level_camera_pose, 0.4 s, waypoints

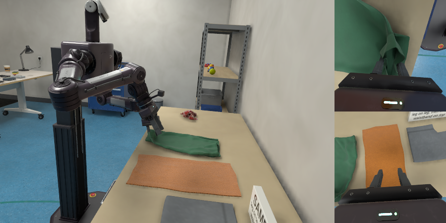R -10 382 959, 51 85 -8, -16 0 -99, 42. L -56 594 1393, 20 98 -2, -97 20 14, 35. Base. Camera 1417, 2 29 96, 100 -6 0
R498596490551585492484500401042 L486649598520598498403520514035 B500500500

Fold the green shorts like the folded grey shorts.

L484649598520598497403520513038
